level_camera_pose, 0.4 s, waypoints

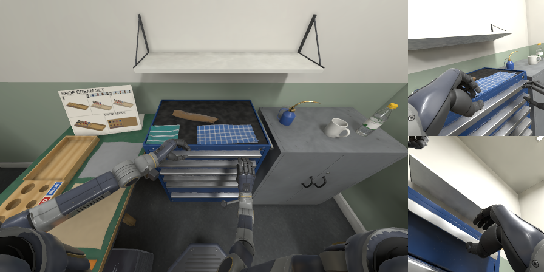R 181 596 385, 0 2 100, 1 -100 2, 44, tips 15 18 124, 21 76 125, 4 76 126, -12 77 122, -27 79 109. L -77 478 363, 67 69 29, -25 57 -79, 16, tips 15 -31 124, 21 -62 125, 4 -62 125, -13 -63 121, -27 -64 109. Base. Head 0 46. Camera 1518, 0 72 70, 100 0 0
R545649346500502600501400502044t500500500i500500500m500500500r500500500l500500500 L481619341567569529475557421016t500500500i500500500m500500500r500500500l500500500 B500500500 E500500

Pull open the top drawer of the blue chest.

R544650347500500600500400500044
